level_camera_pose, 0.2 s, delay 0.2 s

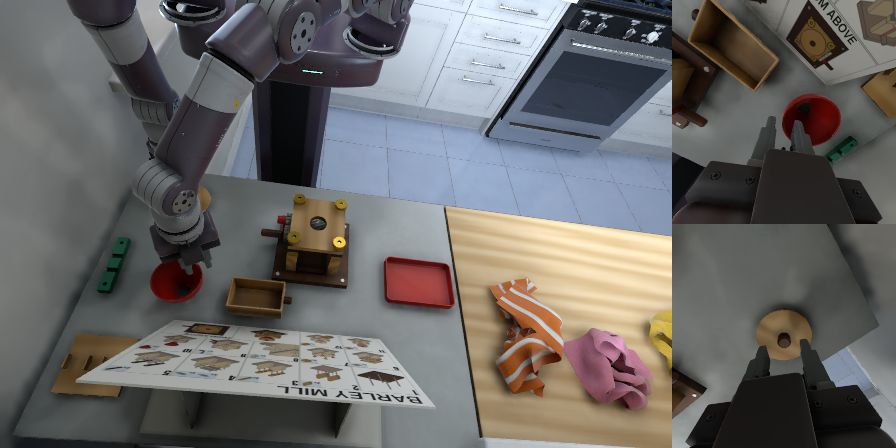R -256 649 505, 0 100 0, -84 0 55, 44. L -175 611 294, 0 100 0, -89 0 -45, 24. Base. Camera 716, 12 83 55, 99 -15 0
R436662376500600500416500555044 L456653324500600500411500455024 B500500500

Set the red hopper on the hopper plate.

L456655324
